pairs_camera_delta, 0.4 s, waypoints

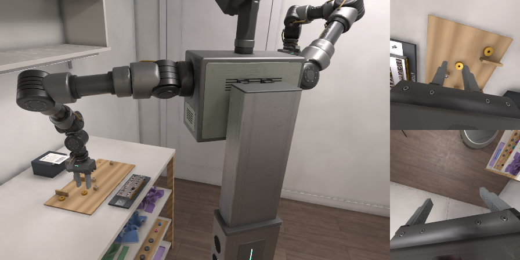R 471 -295 1380, -4 92 39, -95 8 -29, 110. L -470 231 1115, -4 92 39, -97 -13 20, 35. Base. Camera 742, 4 -92 -39

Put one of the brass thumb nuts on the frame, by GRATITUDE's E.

R: position x=+0 y=+0 z=+0 | L: position x=-89 y=+21 z=-15 rotation rx=+0.1 ry=-0.1 rz=+0.2 | base forward=+0 left=+0 turn_left=+0.0
